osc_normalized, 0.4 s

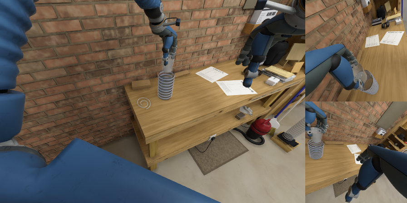R 660 -157 423, 0 0 -100, 100 0 0, 154, tips 26 -17 196, 37 167 199, 7 168 200, -22 168 194. L 850 221 333, -1 -7 -100, -100 8 0, 75, tips 28 -21 198, 37 -122 200, 7 -121 200, -22 -116 194. Camera 99 31 673, 67 27 -69, 38 -93 0

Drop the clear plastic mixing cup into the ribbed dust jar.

[0.000, 0.000, 0.000, 0.000, 0.000, 0.000, -1.00, 0.000, 0.000, 0.000, 0.000, 0.000, 0.000, 0.000, 0.000, 0.000, 0.000, 0.000, 0.000, 0.001, 0.003, -0.232, 0.000, 0.000, 0.000, 0.22, -0.010, 0.000, -0.004, 0.000, 0.000, 0.000, 0.000, 0.000, 0.000, 0.000, 0.000, 0.000]
